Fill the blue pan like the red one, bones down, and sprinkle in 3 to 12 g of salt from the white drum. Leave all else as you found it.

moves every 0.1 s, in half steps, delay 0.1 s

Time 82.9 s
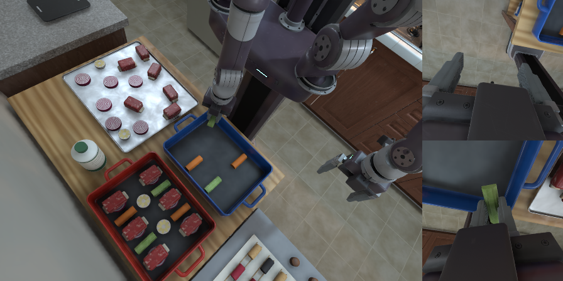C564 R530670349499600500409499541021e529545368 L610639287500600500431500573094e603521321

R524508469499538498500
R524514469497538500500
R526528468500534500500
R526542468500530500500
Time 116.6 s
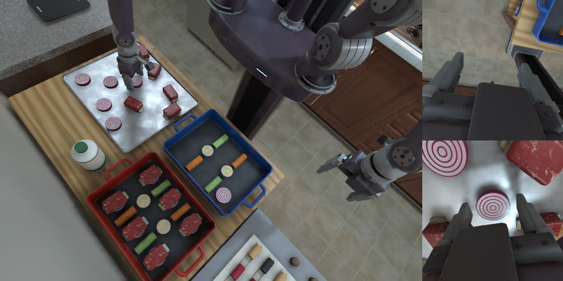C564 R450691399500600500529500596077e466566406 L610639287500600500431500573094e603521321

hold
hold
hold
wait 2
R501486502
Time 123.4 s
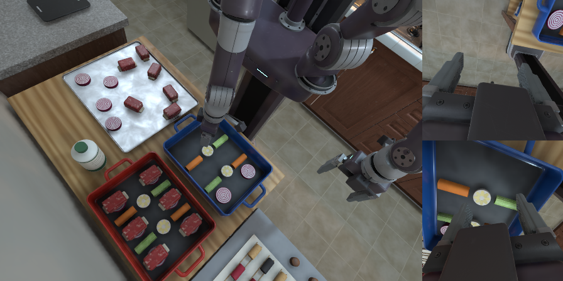C564 R522670335501600500530500595076e526551366 L610639287500600500431500573094e603521321

R408500565
R408498565
R407498566
R408498565
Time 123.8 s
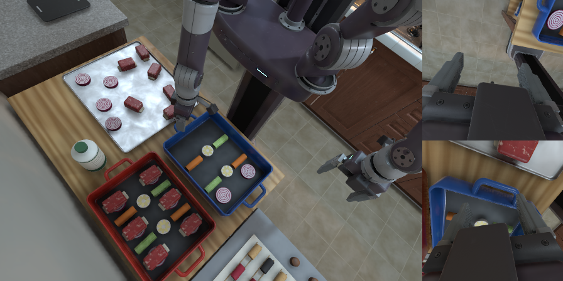C564 R501670348501600500530500595076e511548372 L610639287500600500431500573094e603521321

R410500563
R408500565
R408500565
R407500563
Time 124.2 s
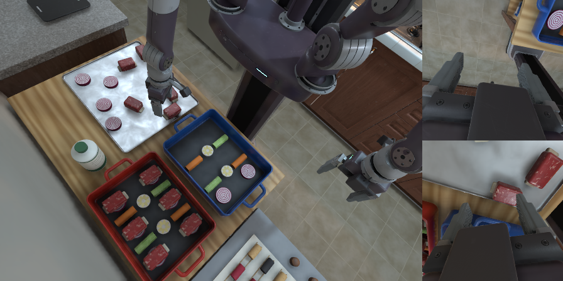C564 R481670361501600500530500595076e496547380 L610639287500600500431500573094e603521321

R406500564
R407500566
R408500565
R406500564
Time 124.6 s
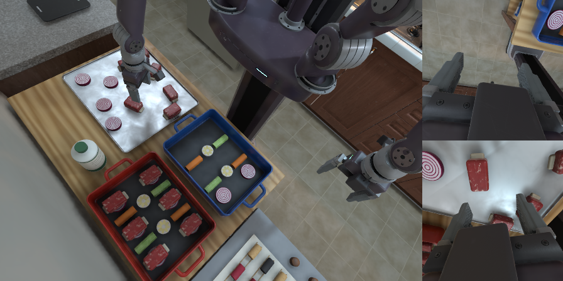C564 R460670374501600500530500595076e483549390 L610639287500600500431500573094e603521321

R406498564
R408502565
R408508565
R416522559
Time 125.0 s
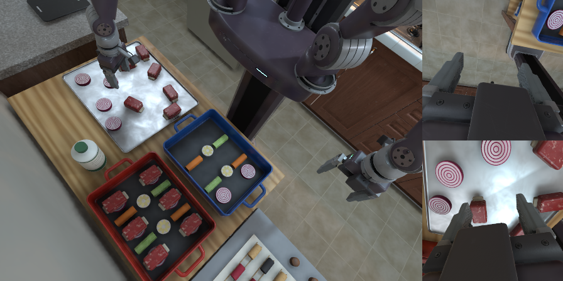C564 R440670387501600500530500595076e472552401 L610639287500600500431500573094e603521321

R429538549
R453542534
R479536516
R495522506
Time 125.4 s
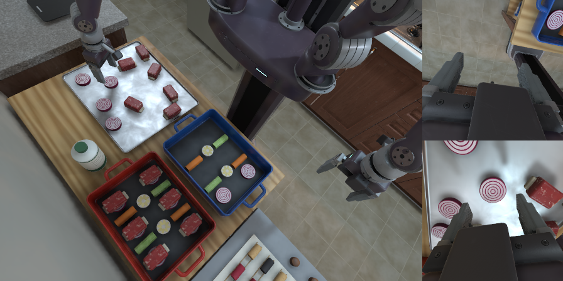C564 R426678395501600500530500595076e463562408 L610639287500600500431500573094e603521321

R500508503
hold
hold
R503510500
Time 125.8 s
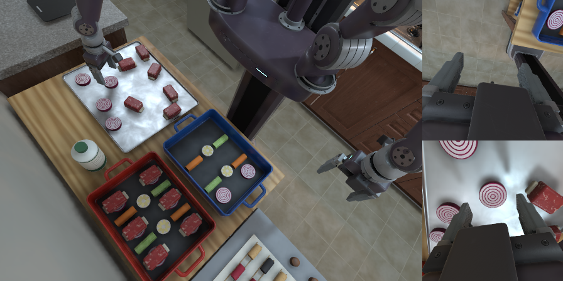C564 R426680396500600500530500595076e462565408 L610639287500600500431500573094e603521321

R503524500
R503536500
R501542502
R501534502
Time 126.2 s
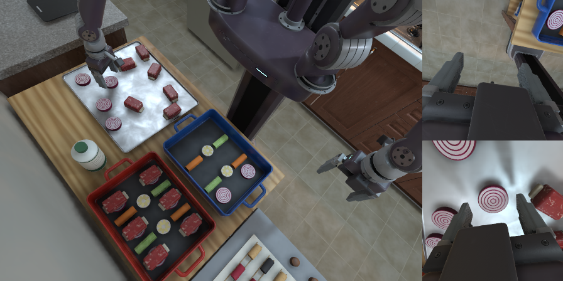C564 R426687395500600501530500595076e461569407 L610639287500600500431500573094e603521321

R501522502
hold
hold
R501498502
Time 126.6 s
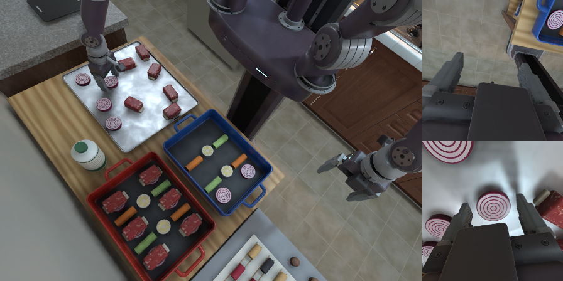C564 R426691395500600500530500595076e460574407 L610639287500600500431500573094e603521321

R501498502499500498473
hold
hold
hold
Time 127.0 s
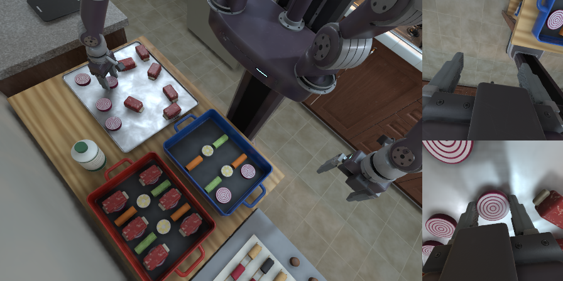C564 R426691395501600500530500595054e460574407 L610639287500600500431500573094e603521321

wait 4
R503500500
hold
hold
hold
R503484500
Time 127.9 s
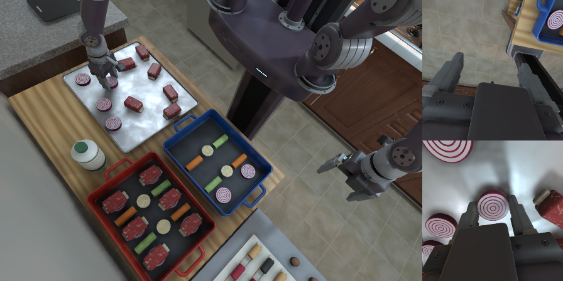C564 R426691395500600500530500595052e460574407 L610639287500600500431500573094e603521321

R503466500
R505438496
R513420490
R532422473
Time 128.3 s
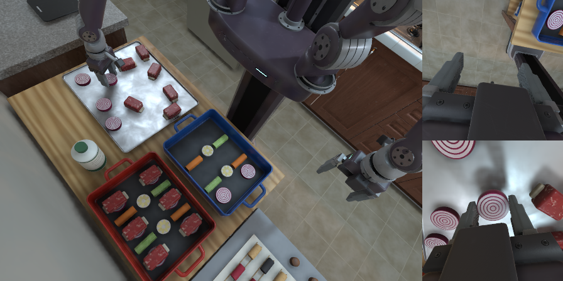C564 R427684395500600500530500595052e462568407 L610639287500600500431500573094e603521321

R552440453500500500500
R567462436
R577480426
R580494424
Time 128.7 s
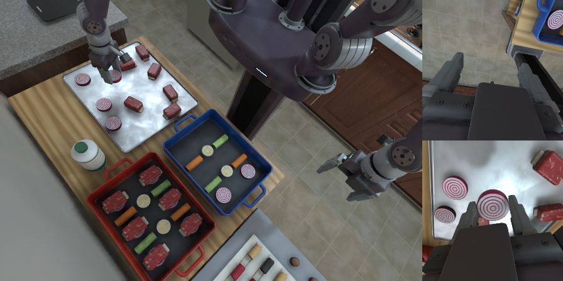C564 R437670385500600500530500595052e470554401 L610639287500600500431500573094e603521321

R580498424
R581500425
R581500425
R582498423
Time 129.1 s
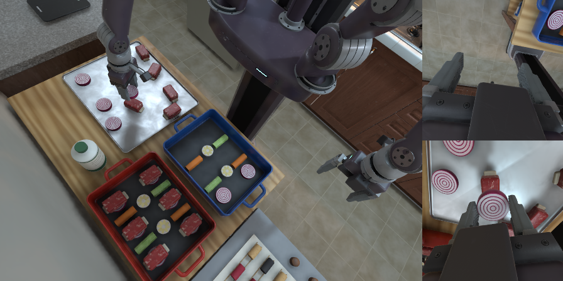C564 R455670369500600500530500595052e480551390 L610639287500600500431500573094e603521321

R583498421
R582500423
R580500424
R580500424
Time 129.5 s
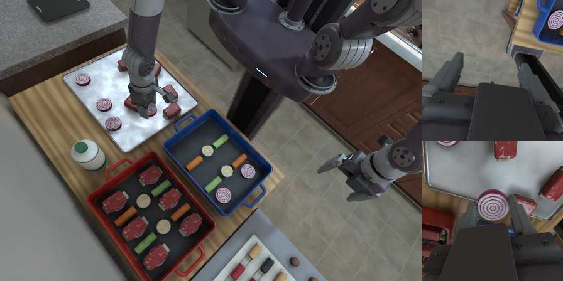C564 R473670352500600500530500595052e492551378 L610639287500600500431500573094e603521321

R582498423498498501500
R580500424
R580500424499500498500
R581500421
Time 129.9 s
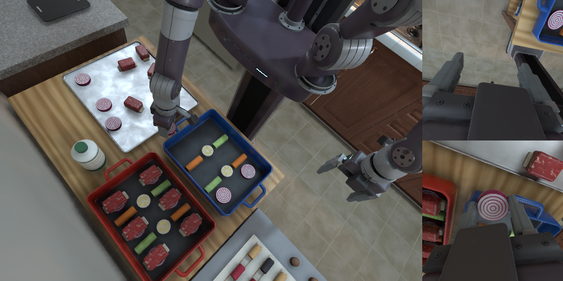C564 R491670335499600501529500596052e505553369 L610639287500600500431500573094e603521321

R580500424
R580502424
R580508424497500500500
R572526430
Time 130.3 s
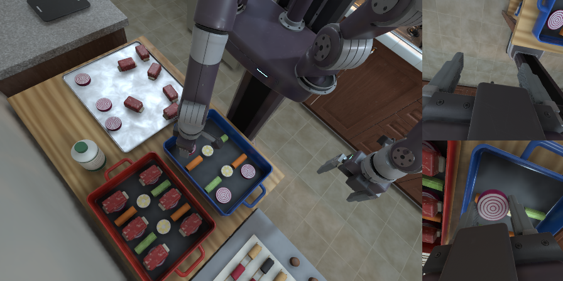C564 R509670318500600501530499596052e517559361 L610639287500600500431500573094e603521321

R562546440
R541566461
R519576483
R509562496
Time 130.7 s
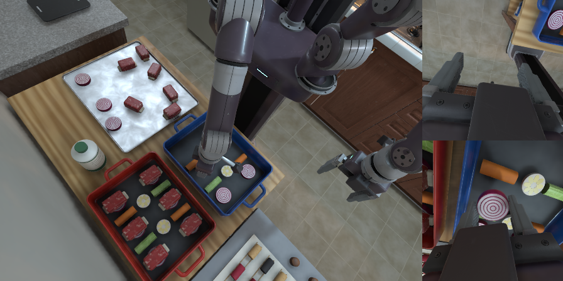C564 R523680305499600501530499596052e526573354 L610639286500600500431500573094e603521321

R503538500
R501522502
R500512503
hold
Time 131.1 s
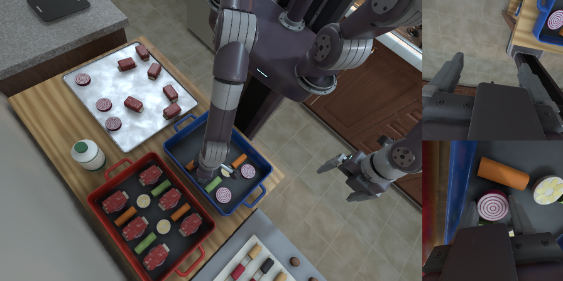C564 R524690305500600500530500596052e526583353 L610639287500600500431500573094e603521321

hold
hold
R500502503500500500511
hold
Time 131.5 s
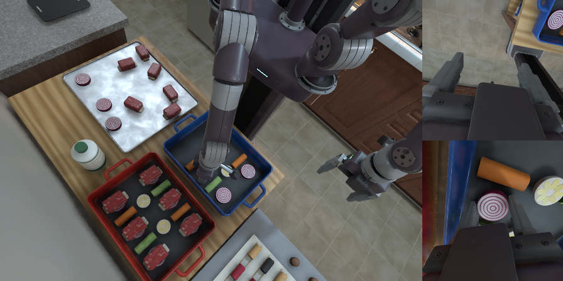C564 R524690304500600500530500596052e526583353 L610639287500600500431500573094e603521321

hold
hold
R501490502
R501476502
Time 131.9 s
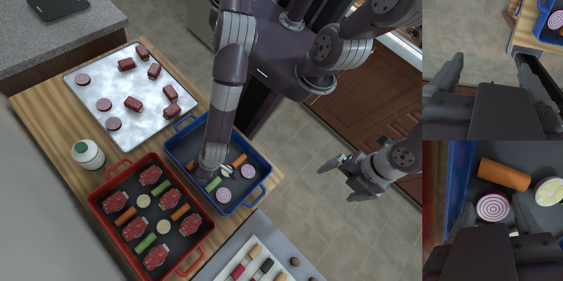C564 R524691304500600500530500596063e526583353 L610639287500600500431500573094e603521321

R498454504
R492428509
R476422521
R452432536500498500500
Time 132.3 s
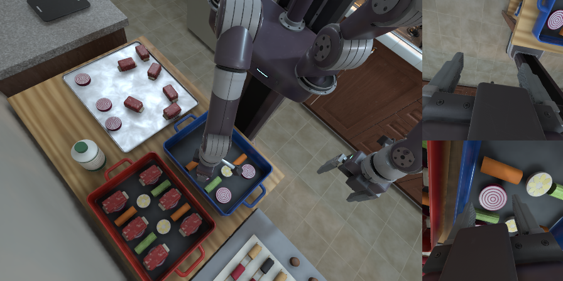C564 R523679305500600499530501596063e526574354 L610639286500600500431500573094e603521321

R432450549500494500500
R418474560502492499500
R410488563503492500513
R408494565501490502500
